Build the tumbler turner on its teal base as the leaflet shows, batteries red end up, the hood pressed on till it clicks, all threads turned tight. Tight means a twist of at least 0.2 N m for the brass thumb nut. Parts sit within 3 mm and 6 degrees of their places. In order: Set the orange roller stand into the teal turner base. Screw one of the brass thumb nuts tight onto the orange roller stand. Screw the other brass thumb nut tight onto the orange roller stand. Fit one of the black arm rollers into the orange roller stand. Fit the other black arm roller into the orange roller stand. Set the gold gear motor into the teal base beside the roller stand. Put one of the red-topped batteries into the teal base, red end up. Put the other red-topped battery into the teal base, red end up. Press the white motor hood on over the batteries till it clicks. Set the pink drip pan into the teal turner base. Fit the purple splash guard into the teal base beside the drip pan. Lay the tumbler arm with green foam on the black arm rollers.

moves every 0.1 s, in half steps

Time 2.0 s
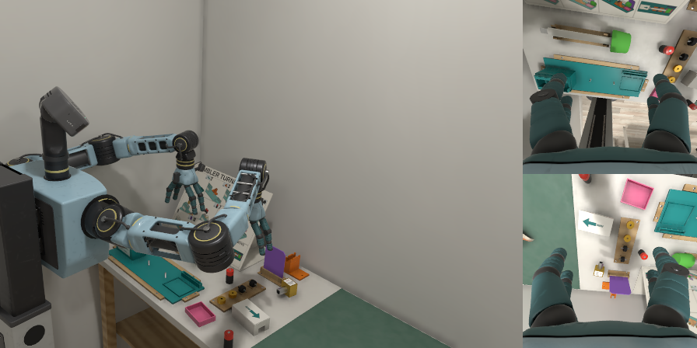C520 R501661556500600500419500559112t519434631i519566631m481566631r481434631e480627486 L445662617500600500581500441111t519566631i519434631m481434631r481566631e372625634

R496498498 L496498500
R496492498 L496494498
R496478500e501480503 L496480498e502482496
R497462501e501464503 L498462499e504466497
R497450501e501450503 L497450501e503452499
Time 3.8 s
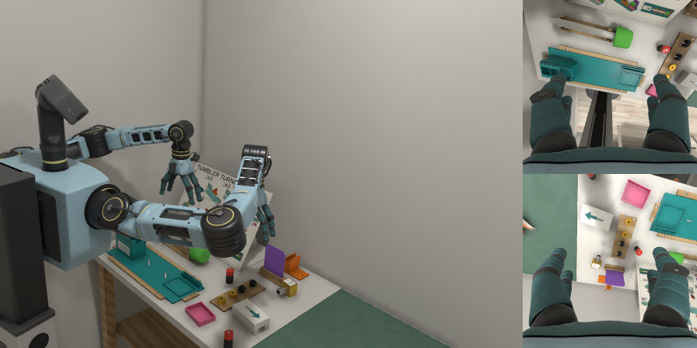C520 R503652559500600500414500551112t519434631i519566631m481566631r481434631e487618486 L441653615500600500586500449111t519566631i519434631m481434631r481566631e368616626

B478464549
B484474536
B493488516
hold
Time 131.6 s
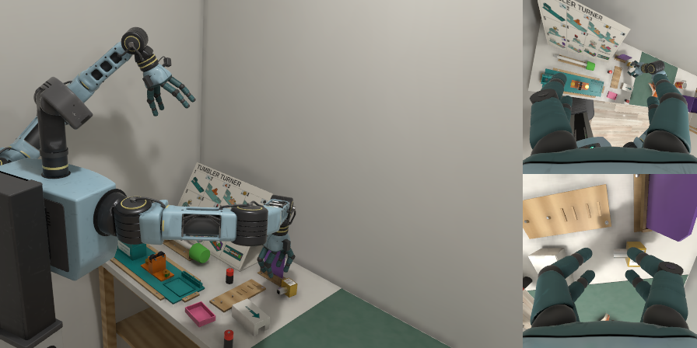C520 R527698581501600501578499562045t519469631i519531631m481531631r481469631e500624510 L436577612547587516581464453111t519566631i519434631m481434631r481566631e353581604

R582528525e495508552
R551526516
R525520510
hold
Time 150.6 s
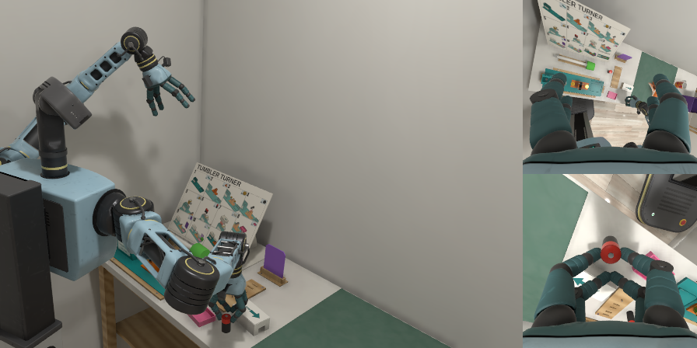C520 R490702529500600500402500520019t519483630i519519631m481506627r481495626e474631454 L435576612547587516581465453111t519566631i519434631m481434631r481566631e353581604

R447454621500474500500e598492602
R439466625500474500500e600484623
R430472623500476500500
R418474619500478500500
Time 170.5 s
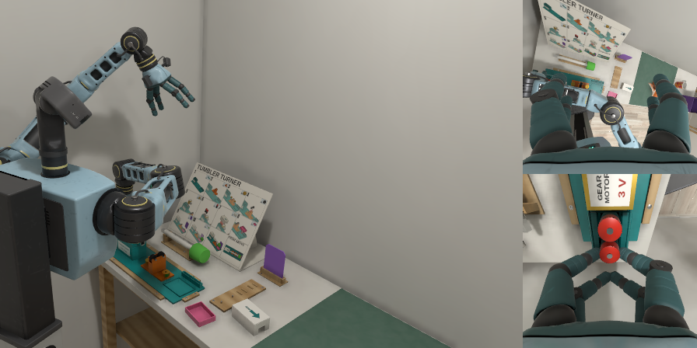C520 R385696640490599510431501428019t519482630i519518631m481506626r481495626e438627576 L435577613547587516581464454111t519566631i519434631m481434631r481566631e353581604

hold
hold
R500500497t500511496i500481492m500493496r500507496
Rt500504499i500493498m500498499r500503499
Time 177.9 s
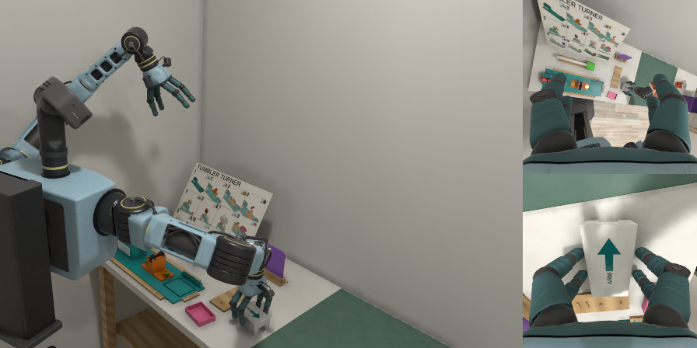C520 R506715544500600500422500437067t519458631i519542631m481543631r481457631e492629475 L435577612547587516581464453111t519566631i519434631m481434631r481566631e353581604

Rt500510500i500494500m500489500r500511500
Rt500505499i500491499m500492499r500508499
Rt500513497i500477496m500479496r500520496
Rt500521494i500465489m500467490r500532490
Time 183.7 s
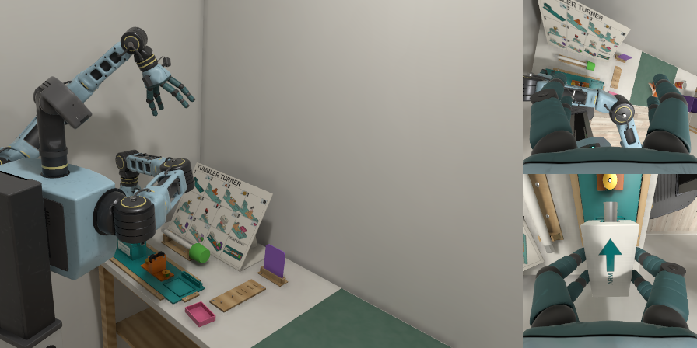C520 R394687631500600500431500427052t519466630i519535631m481535631r481466631e445621575 L435577613547587516581464453111t519566631i519434631m481434631r481566631e353581604

R498514499
R500514497
R500514497
R500514497
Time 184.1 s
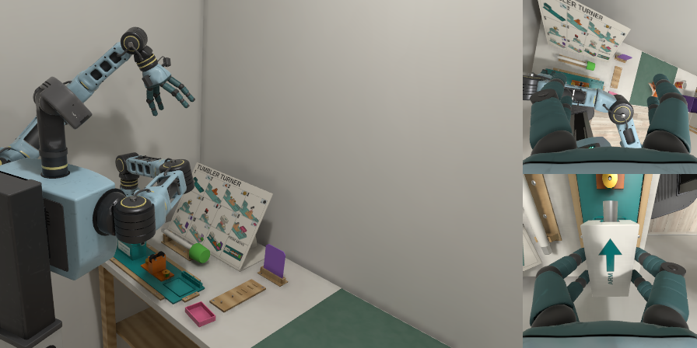C520 R394689631500600500431500427052t519466630i519535631m481535631r481466631e445622575 L435577613547587516581464454111t519566631i519434631m481434631r481566631e353581604

R500514497
R500514497
R500512497
R498512499
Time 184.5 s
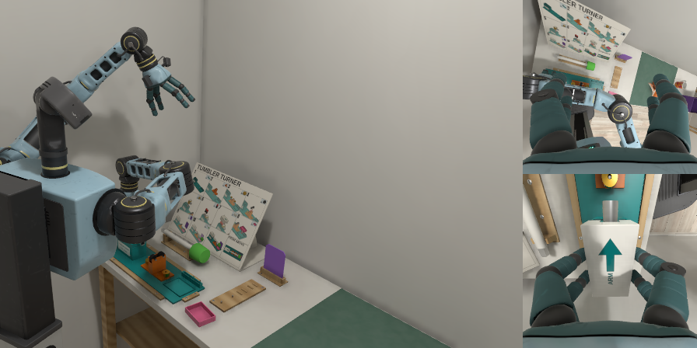C520 R394692631500600500431500427052t519466630i519535631m481535631r481466631e445623575 L435577613547587516581464453111t519566631i519434631m481434631r481566631e353581604

R498514499
R500514497
R501514498
R501514498
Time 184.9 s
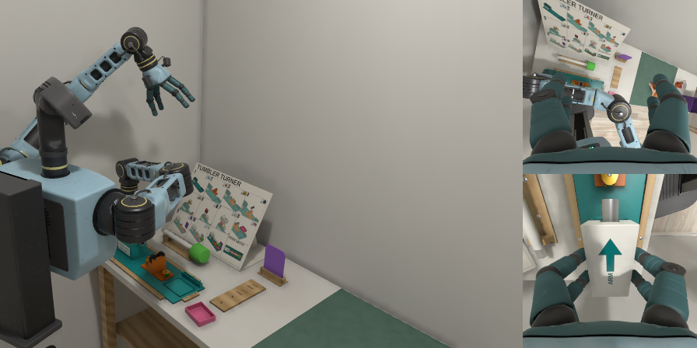C520 R394694631500600500431500427052t519466630i519535631m481535631r481466631e444625575 L435577613547587516581464454111t519566631i519434631m481434631r481566631e353581604

R501512498
R500508497
hold
hold
R500504497t500524494i500460485m500462486r500537487
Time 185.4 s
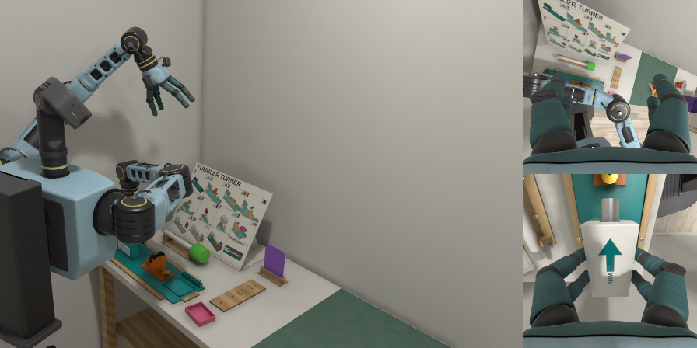C520 R394696631500600500431500427052t519466630i519535631m481535631r481466631e444626575 L435577613547587516581464453111t519566631i519434631m481434631r481566631e353581604

R500508497t500532490i500450475m500451477r500548478
R500512497t500534489i500449473m500450475r500549476
R501514498t500534488i500449473m500450475r500550475
R501518498
R501522498
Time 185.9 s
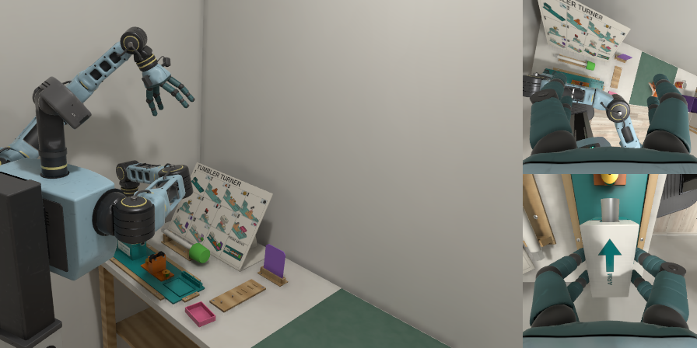C520 R394696631500600500431500427051t519466630i519534631m481534631r481466631e444626575 L435576612547587516581464453111t519566631i519434631m481434631r481566631e353581604

hold
hold
hold
R501514498
R501508498
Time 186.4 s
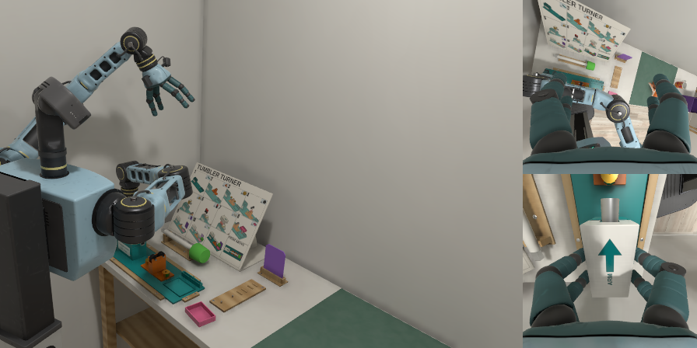C520 R394696631500600500431500427051t519466630i519534631m481534631r481466631e444626575 L435576612547587516581464453111t519566631i519434631m481434631r481566631e353581604

R501500498
R501494498
hold
hold
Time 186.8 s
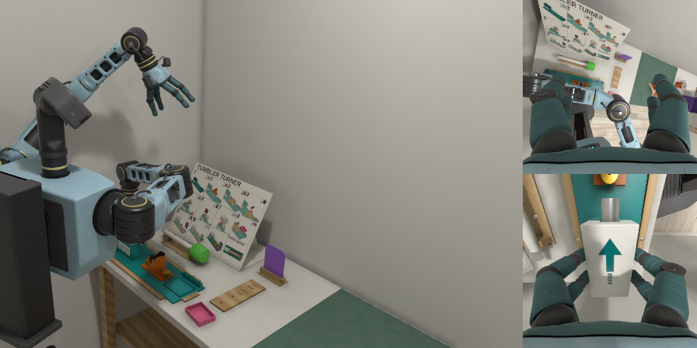C520 R394696631500600500431500427051t519466630i519534631m481534631r481466631e444626575 L435577613547587516581464454111t519566631i519434631m481434631r481566631e353581604

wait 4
R500496497t500518496i500471492m500472492r500528492
R500498497t500499500i500499500m500499500r500499500
Rt500498500i500502500m500502500r500498500
Rt500496500i500504500m500504500r500496500
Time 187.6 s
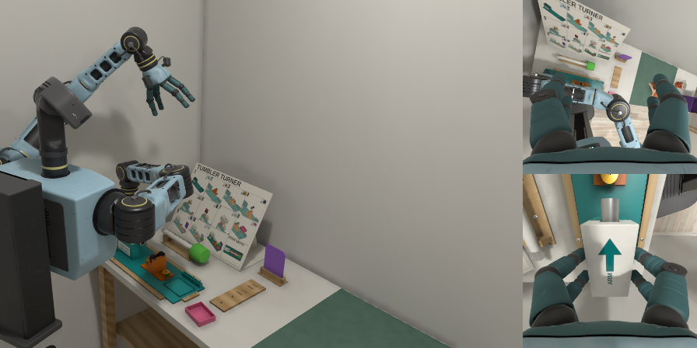C520 R394696631500600500431500427057t519464631i519537631m481537631r481463631e444626575 L435576613547587516581464453111t519566631i519434631m481434631r481566631e353581604

R501500498t500494500i500506500m500506500r500494500
Rt500494500i500506500m500506500r500494500
Rt500496500i500504500m500504500r500496500
Ri500501500m500501500
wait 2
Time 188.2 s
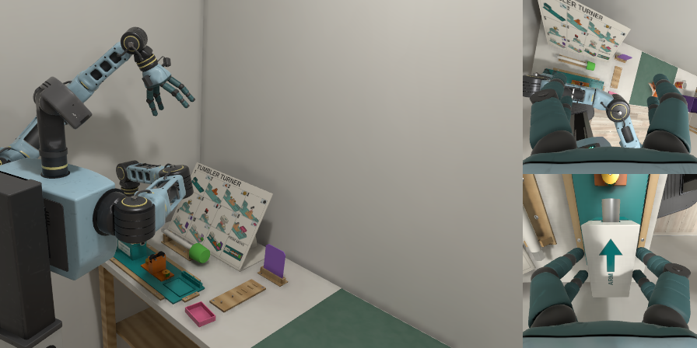C520 R394696631500600500431500427067t519458630i519542631m481542631r481458631e444626575 L435577613547587516581464454111t519566631i519434631m481434631r481566631e353581604

R500474497
R502452494500502500500t500495500i500505500m500506500r500494500e506472499
R520442475500508500500t500485500i500515500m500515500r500485500e539462489
R540450452500518500500m500515500e565460482
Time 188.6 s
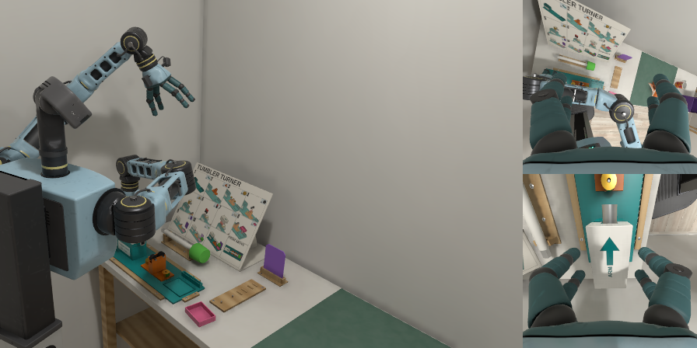C520 R396690629500600500430500429083t519449631i519549631m481549631r481451631e446623575 L435576613547587516581464453111t519566631i519434631m481434631r481566631e353581604

R562468429497536500500t500490500e593468468
R575484416497552500500e599472460
R584494405494562501500r500498500
R589500399494564501500
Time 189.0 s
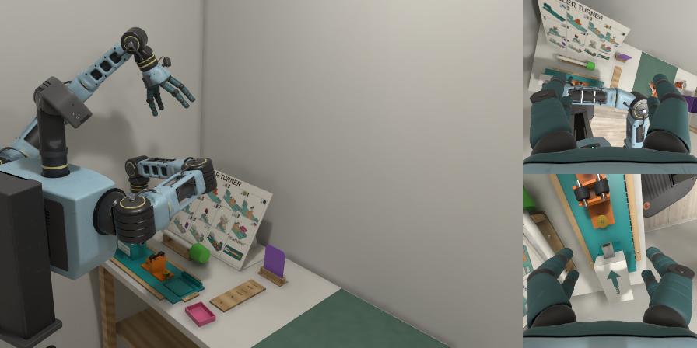C520 R408687616500600499413499451097t519443631i519556631m481557631r481444631e462617569 L435577613547587516581464453111t519566631i519434631m481434631r481566631e353581604

R593502393493564499500i500501500
R595504391493564499500e601488419
R593504390493564499500e596488410
R592504392493564499500e590490400
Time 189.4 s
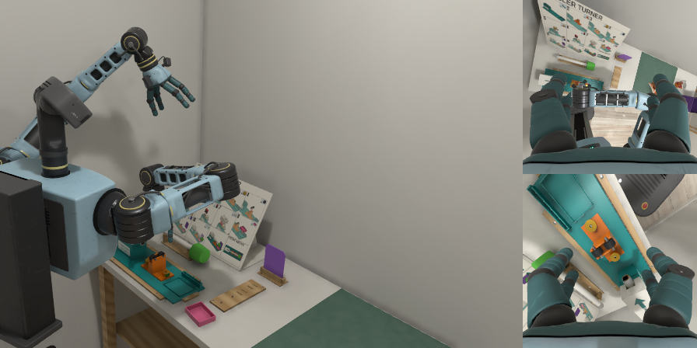C520 R423687599499600497401498485098t519443631i519557631m481557631r481443631e480615556 L435577612547587516581464453111t519566631i519434631m481434631r481566631e353581604

R592504392493564499500e581494393
R593506393493564499500
R592506394494564501500
R591506393494566501500
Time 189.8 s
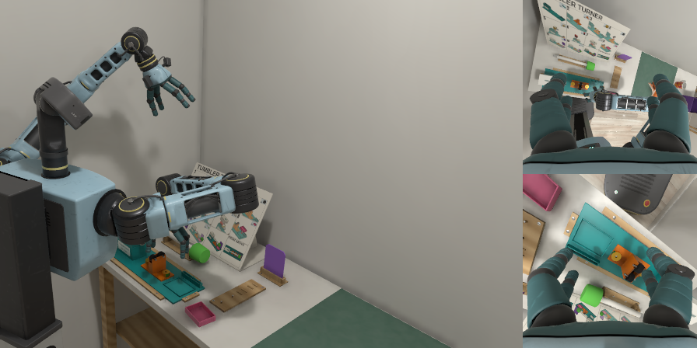C520 R439688582496600496402497521098t519443631i519557631m481557631r481443631e493615536 L435577612547587516581464454111t519566631i519434631m481434631r481566631e353581603

R586508399493570499500
R579510405493574499500
R571514416492576501500
R564516423493574499500
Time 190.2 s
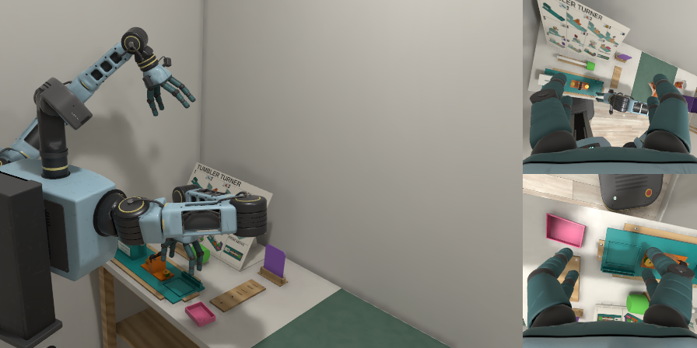C520 R452690567493600495419498559098t519443631i519557631m481557631r481443631e500619512 L436577612547587516581464453111t519566631i519434631m481434631r481566631e353581603

R566524422493564499500
R569534417494550498500
R569550417496532499500
R566566422
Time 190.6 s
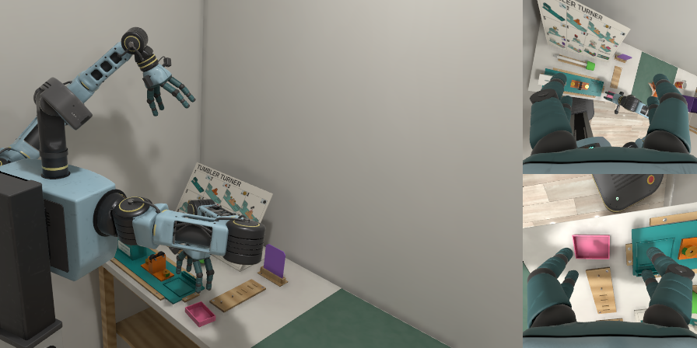C520 R463696554491599494438499578098t519443631i519557631m481557631r481443631e498625491 L435577612547587516581464453111t519566631i519434631m481434631r481566631e353581603

R549574440
R531572461
R514554478
R505534491
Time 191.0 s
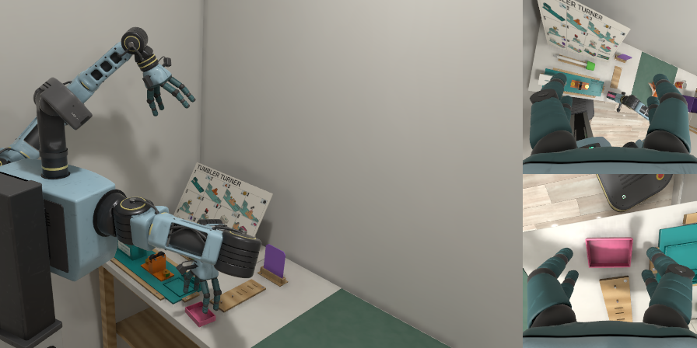C520 R468707547491599494439500579098t519443631i519557631m481557631r481443631e495628482 L435577612547587516581464453111t519566631i519434631m481434631r481566631e353581604

hold
hold
hold
hold
hold
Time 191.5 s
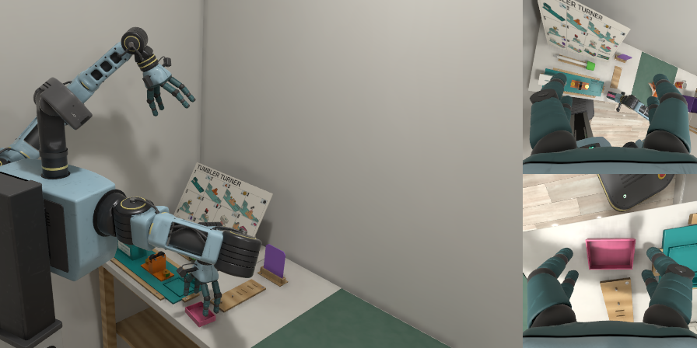C520 R469708547492599494439500579098t519443631i519557631m481557631r481443631e495628482 L435577612547587516581464453111t519566631i519434631m481434631r481566631e353581603

hold
hold
R497498500
R494498501
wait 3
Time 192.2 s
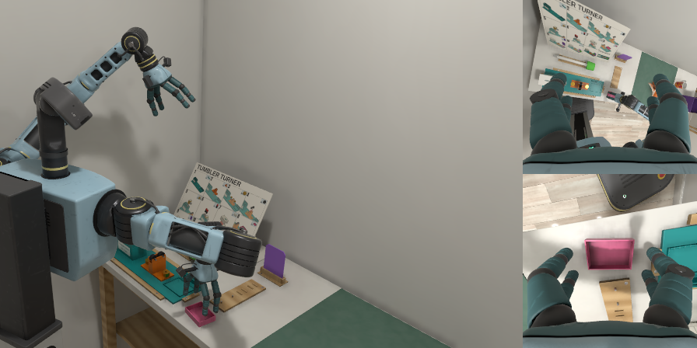C520 R468708548492599494439500579098t519443631i519557631m481557631r481443631e495628483 L435577612547587516581464453111t519566631i519434631m481434631r481566631e353581603

R498500499
hold
R498502499
R498516499
R500534500
R500548500
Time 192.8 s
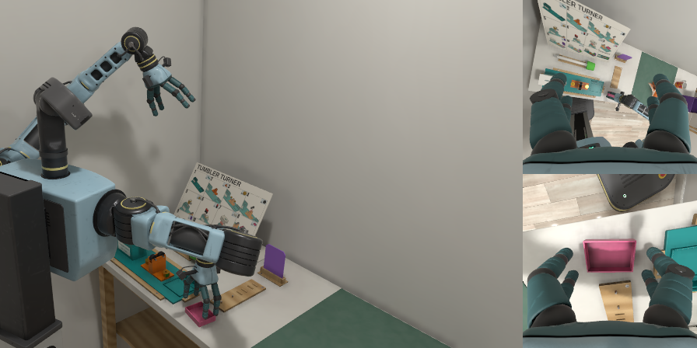C520 R469712548492599493439500579098t519443631i519557631m481557631r481443631e496628484 L435577612547587516581464453111t519566631i519434631m481434631r481566631e353581603

R500550500
R498538499
R497524498
R497512498
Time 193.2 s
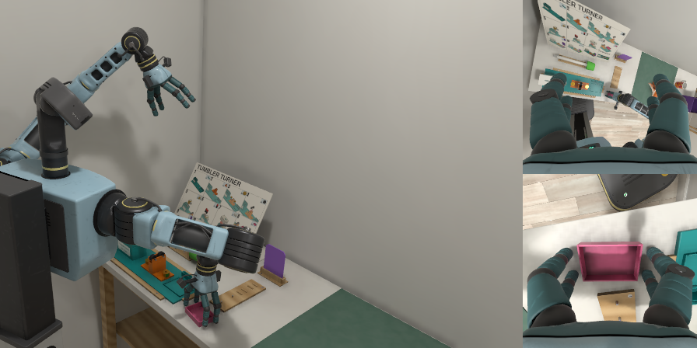C520 R469718548492599493439500579098t519443631i519557631m481557631r481443631e497629487 L436577612547587516581465453111t519566631i519434631m481434631r481566631e353581603

hold
hold
Rt500507500i500493500m500494500r500506500
Rt500513500i500487500m500488500r500512500
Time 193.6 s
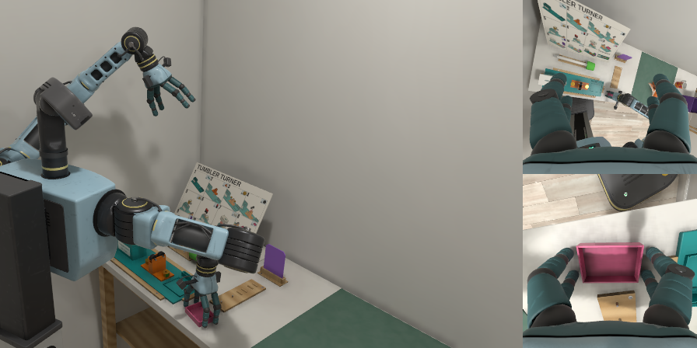C520 R469719547492599493439500579092t519446631i519555631m481555631r481445631e497629487 L435577612547587516581464453111t519566631i519434631m481434631r481566631e353581603

Rt500513500m500488500
Rt500506500i500495500m500495500r500510500
Rt500502500m500499500r500501500
Rt500506501i500490501m500491501r500506501
Rt500511501i500482501m500483501r500513501
Rt500513500i500478500m500479500r500518500
Rt500513500i500480500m500481500
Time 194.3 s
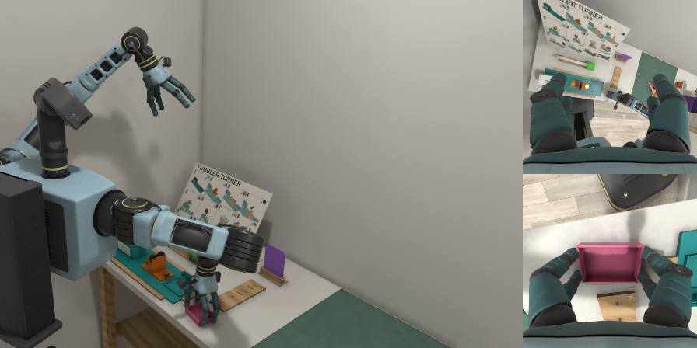C520 R469719547492599494439500579079t519453631i519549631m481548631r481452631e497629487 L435577612547587516581464453111t519566631i519434631m481434631r481566631e353581603

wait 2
R496474502
R491452508
R474440533500498500500
R455444564500494500500
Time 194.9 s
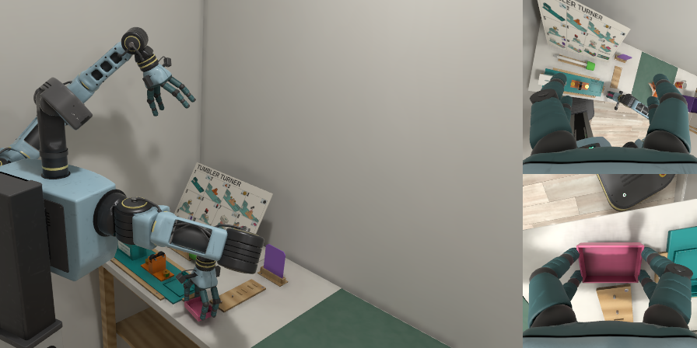C520 R468714548492599494439500579079t519453631i519549631m481548631r481452631e497629487 L436577612547587516581465453111t519566631i519434631m481434631r481566631e353581604

R437464591500488500500
R428484606500486500500
R423500612500486500500
R424506608502486501500
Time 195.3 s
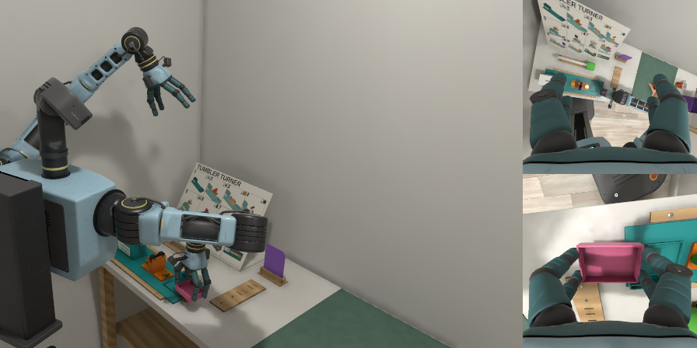C520 R457709565493599492433501574079t519453631i519549631m481548631r481452631e500627509 L436577613547587516581465454111t519566631i519434631m481434631r481566631e353581603

R432508594502488501500
R444508575502490501500
R462506552502492501500
R477504530
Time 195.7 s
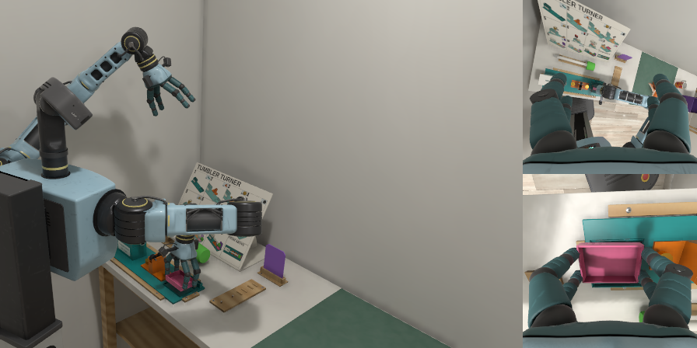C520 R448711579493599492429501570079t519453631i519549631m481548631r481452631e497628528 L435577612547587516581465453111t519566631i519434631m481434631r481566631e353581603

hold
hold
hold
hold
hold
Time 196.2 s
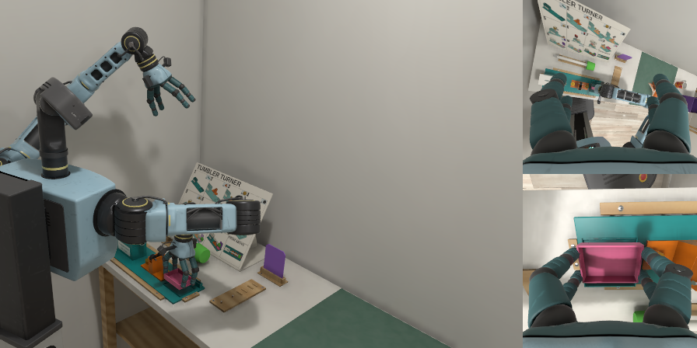C520 R447711581493599492428500569079t519453631i519549631m481548631r481452631e496629530 L435577612547587516581465453111t519566631i519434631m481434631r481566631e353581603

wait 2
R498500499
R498502499500498500500
R500506500
R500510500
R498512499
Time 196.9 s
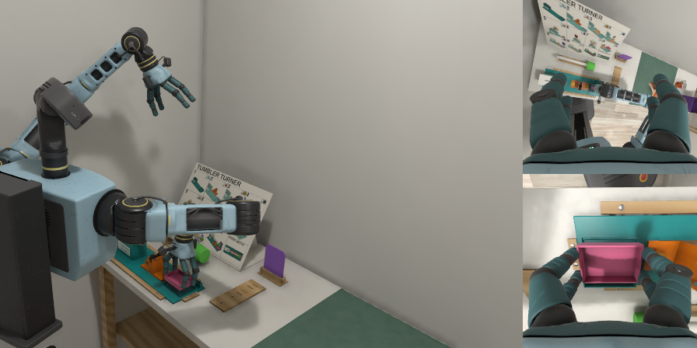C520 R447712581493599492427500569079t519453631i519549631m481548631r481452631e496629530 L435577612547587516581464453111t519566631i519434631m481434631r481566631e353581603

R497514498
R496514499
R497514500
R497514500
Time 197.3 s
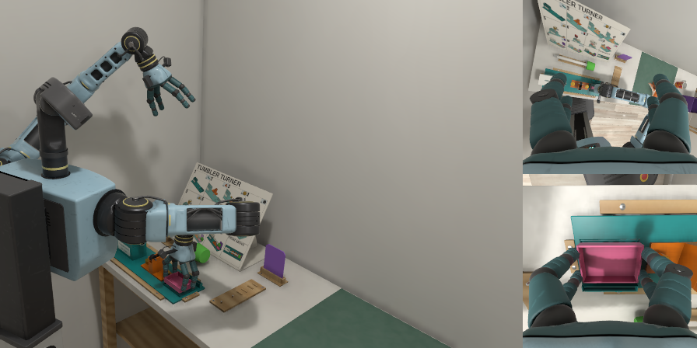C520 R447714581493599492427500569079t519453631i519549631m481548631r481452631e496630531 L435577612547587516581464453111t519566631i519434631m481434631r481566631e353581603

R498514499
R498510499
R498506499
hold
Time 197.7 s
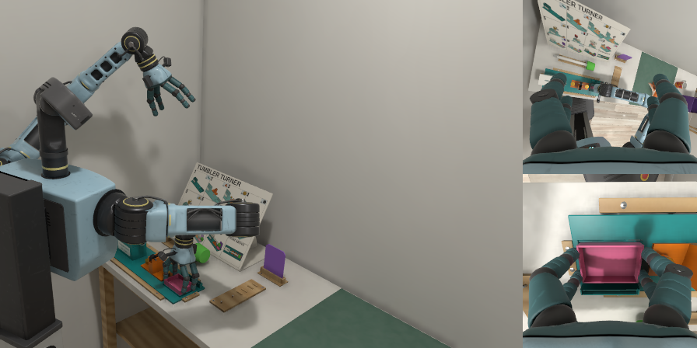C520 R447716581493599492427500569079t519453631i519548631m481548631r481452631e496631531 L435577612547587516581465453111t519566631i519434631m481434631r481566631e353581603

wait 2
Rt500510500i500485500m500486500r500513500
Rt500503500i500495500m500495500r500504500
Rt500499500i500501500m500501500r500499500
Rt500497500i500503500m500503500r500497500
Rt500495500i500505500m500505500r500495500
Rt500493500i500506500m500507500r500494500
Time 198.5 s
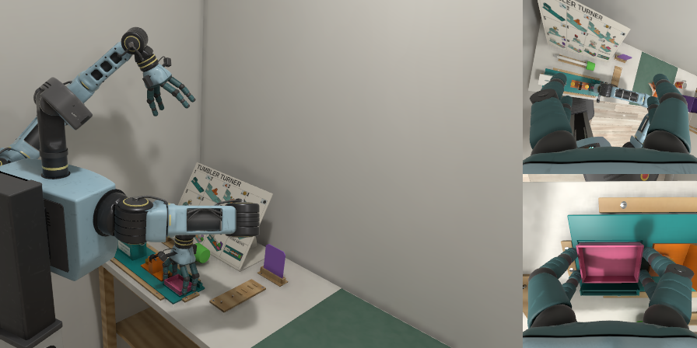C520 R447716581493599492427500569085t519449631i519551631m481551631r481449631e496631531 L435577612547587516581464453111t519566631i519434631m481434631r481566631e353581603

Rt500495500i500504500m500504500
Rt500498500i500502500r500498500
hold
Rm500499500
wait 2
R498474499
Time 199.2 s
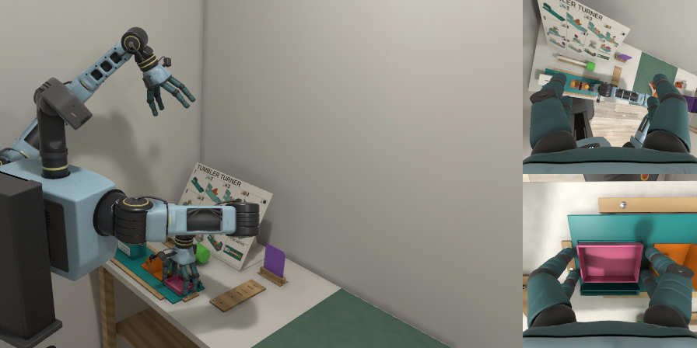C520 R447716581493599492427500569093t519445631i519555631m481554631r481445631e496631531 L435577612547587516581464453111t519566631i519434631m481434631r481566631e353581603

R506448502e507472488
R531424512
R558416520501496498500t500507500i500494500m500495500r500505500
R574428525503472500500t500513500i500488500m500489500r500511500
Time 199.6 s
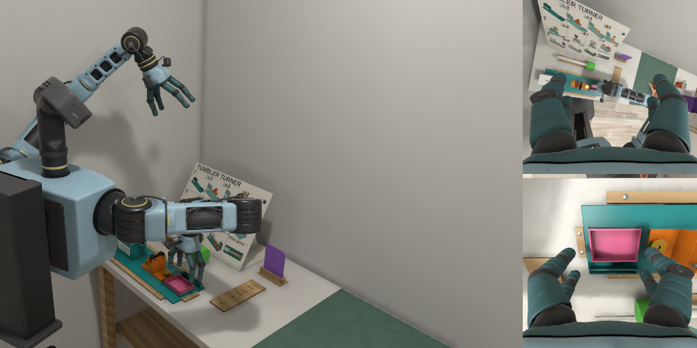C520 R453705583493599493426500568088t519448631i519553631m481552631r481447631e497626528 L435577612547587516581464453111t519566631i519434631m481434631r481566631e353581604

R582444525503446500500t500513500i500488500m500489500r500511500
R589458529506428499500t500512500i500488500m500489500r500511500
R599462532506422499500t500512500i500488500m500489500r500511500
R613462537506422499500t500512500i500488500m500489500r500511500
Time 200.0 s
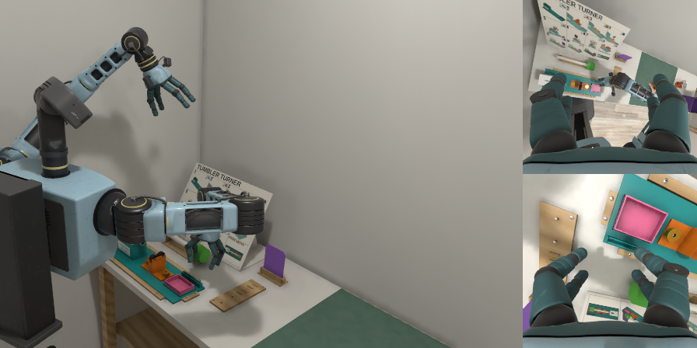C520 R466698587495600493408498540062t519462631i519540631m481541631r481459631e498624523 L436577612547587516581464453111t519566631i519434631m481434631r481566631e353581604

R623462540507422498500t500512500i500488500m500488500r500511500e500482497
R629462542507424498500t500512500i500488500m500488500r500512500e498482506
R631462543507424498500t500505500i500488500m500488500r500512500e497486510
R632460545507424498500t500505500i500495500m500493500r500511500
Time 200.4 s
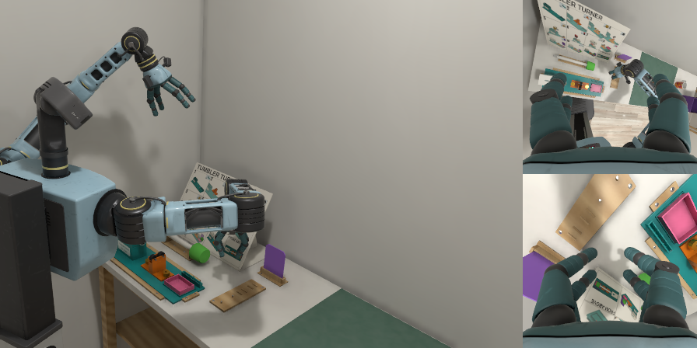C520 R490692595497600495400497492033t519476631i519525631m481526631r481473632e498621522 L435577612547587516581464453111t519566631i519434631m481434631r481566631e353581604

R631460543507424498500t500503500i500495500m500494500r500506500
R627464543507422498500t500502500i500497499m500497499r500503499
R619468539507422498500t500505499i500490498m500491498r500507498
R601474533507424498500t500502500i500497499m500496499r500504499
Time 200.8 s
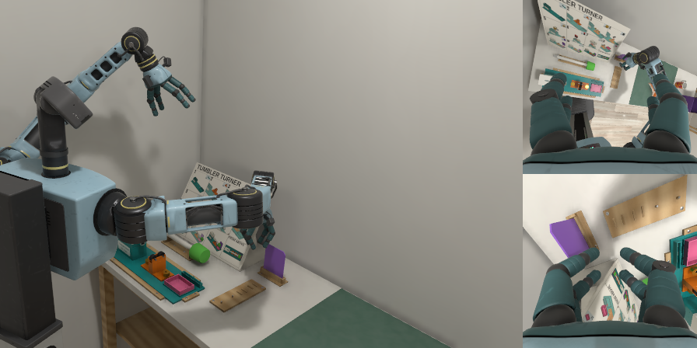C520 R509686601498600497411497455026t519479631i519521631m481522631r481478631e497621527 L435577612547587516581465453111t519566631i519434631m481434631r481566631e353581604

R583482527507432498500t500506499i500492498m500491498r500510498
R573494524505452496500t500498501i500503501m500502501r500498501
R567506522i500503501
R548512517
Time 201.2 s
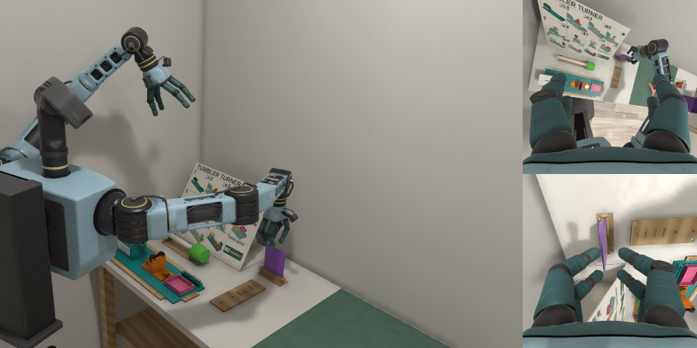C520 R524685606498600500429499430024t519479631i519520631m481519631r481481631e495622535 L435577612547587516581465453111t519566631i519434631m481434631r481566631e353581604

R525512510t500499500
R508508503
hold
hold
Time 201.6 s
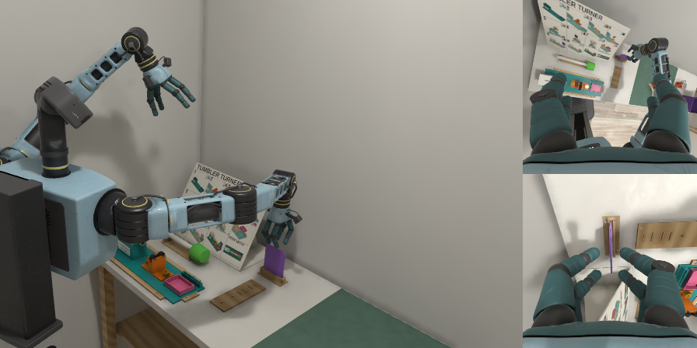C520 R526686607499600500429499430025t519479631i519521631m481521631r481479631e493624538 L435577612547587516581464453111t519566631i519434631m481434631r481566631e353581604

hold
hold
R491518498500496500500
R490534497501494498500
R490548497
